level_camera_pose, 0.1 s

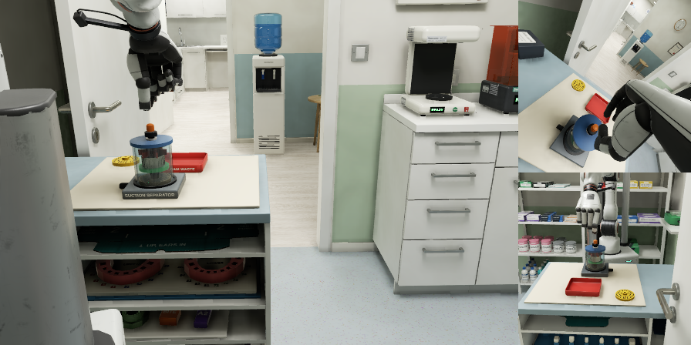R -257 190 1024, -1 100 2, -5 -2 100, 8, tips 24 46 155, 25 88 157, 9 62 105, -14 57 94, -30 55 85. Base. Camera 397, 0 32 95, 100 1 0
R436547506499600502495498600008t500500500i500500500m500500500r500500500l500500500 B500500500

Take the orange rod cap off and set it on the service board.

R436551506499600506496494600008l500500499
